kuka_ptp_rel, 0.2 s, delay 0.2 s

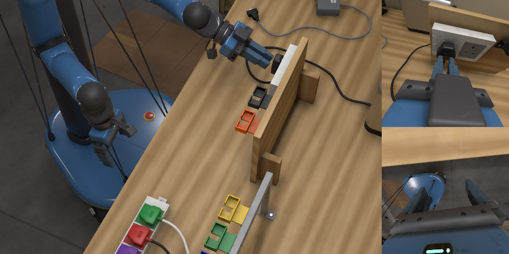R joints 32 -17 130 5 -109 144, 305 -336 886, 11 3 -99, 9 -100 -2, 94. L joints -33 2 108 -39 -54 39, 590 20 997, 92 0 -39, 0 -100 0, 15. Torso joints 709. Base. Camera 903 -990 2241, -27 49 -83, 90 43 -4

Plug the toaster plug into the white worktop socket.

L: PTP_REL {A1 0.92, A2 3.16, A3 0.22, A4 4.82, A5 -8.50, A6 -4.12}
